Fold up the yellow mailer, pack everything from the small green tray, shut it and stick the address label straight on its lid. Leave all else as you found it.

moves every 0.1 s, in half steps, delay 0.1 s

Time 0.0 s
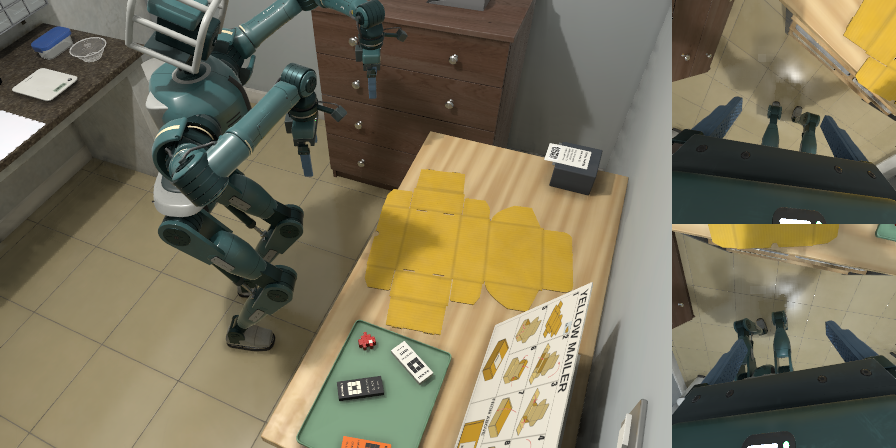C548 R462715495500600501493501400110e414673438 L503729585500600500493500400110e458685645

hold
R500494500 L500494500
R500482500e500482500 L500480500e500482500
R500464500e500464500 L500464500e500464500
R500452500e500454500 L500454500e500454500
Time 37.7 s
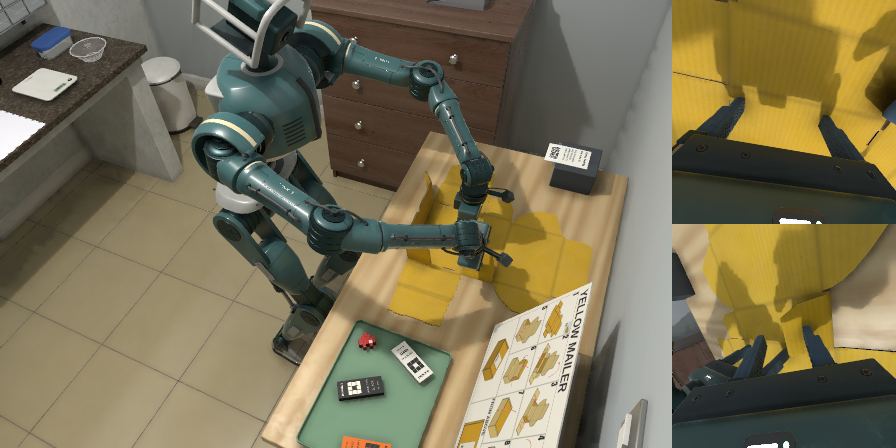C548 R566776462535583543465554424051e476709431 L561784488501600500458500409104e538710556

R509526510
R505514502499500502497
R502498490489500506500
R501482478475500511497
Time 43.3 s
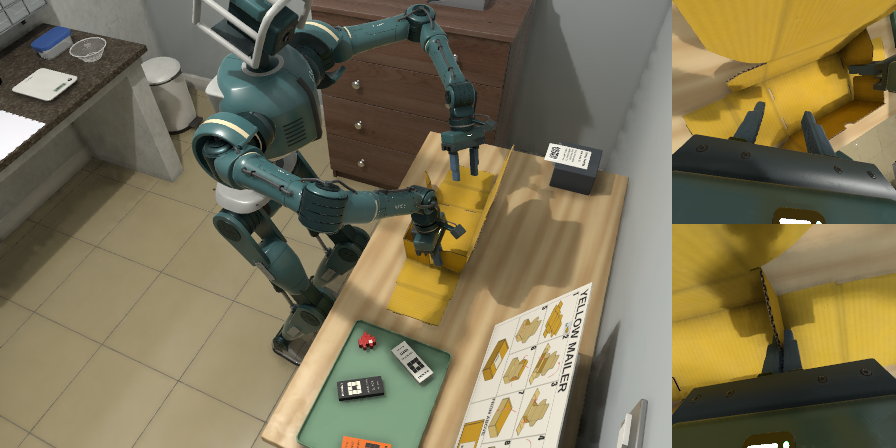C548 R538779459525596489458501409003e472687427 L562754515502583444410477463048e535700618

L543438532468554492497
L546440514468554494500
L551442499468554494500
L554448487468550492500
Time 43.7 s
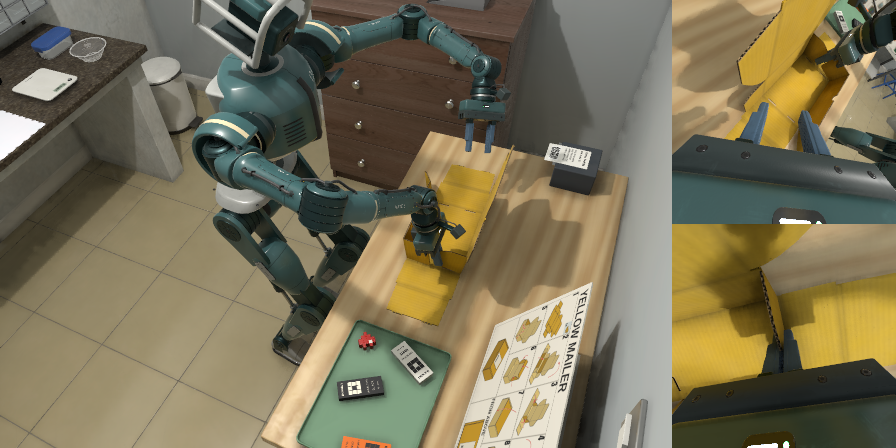C548 R538779459525596489458501409003e472687427 L572740521480567429403478507043e536704617

L555452480470546493500
L554462476478536495500
L554474467486522496497
L539488471492510499500
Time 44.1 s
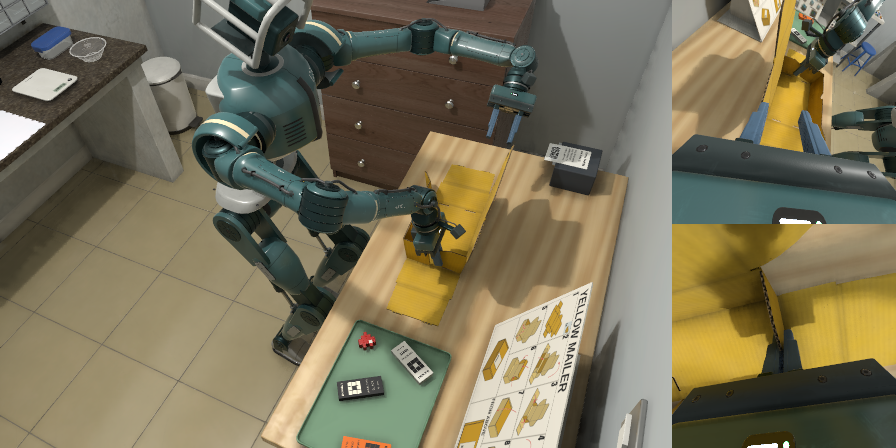C548 R538779459525596489458501409003e472687427 L583730517460554426409487540043e542705595

L520498485498504499500
L508502497501500498500
hold
hold
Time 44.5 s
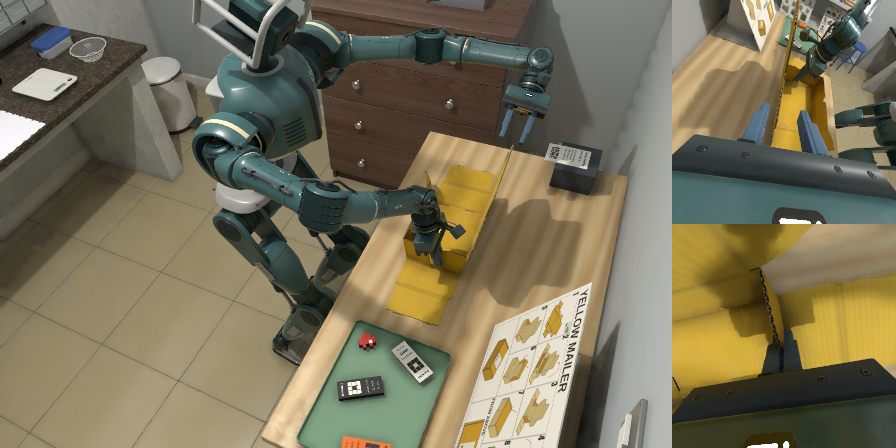C548 R538779459525596489458501409003e472687427 L587729515458553426410488543040e543704589

hold
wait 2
L501504498
hold
hold
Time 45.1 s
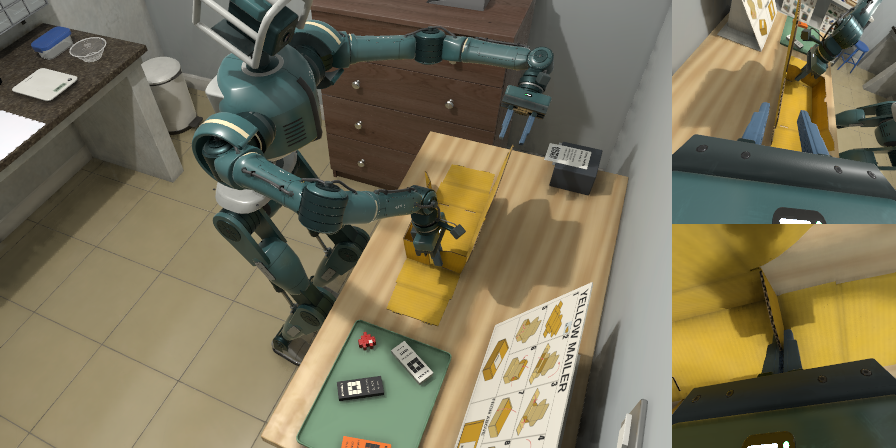C548 R538779459525596489458501409003e472687427 L587730515458553426410488542040e543704589

L500502496
L496512479502500505500
L492524459503500508496e501502463
L480534445
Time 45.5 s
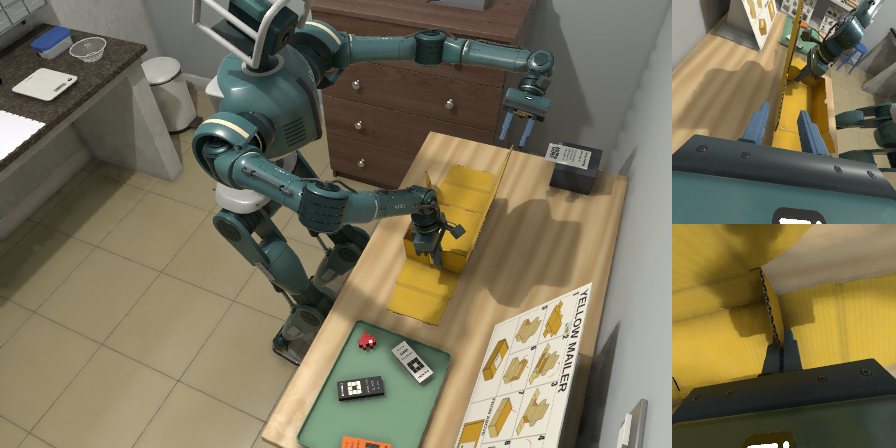C548 R538779459525596489458501409003e472687427 L586732510456552427411485542037e543704585

L472538444501500503491
L469540447
L474534451500498500488
L477530459
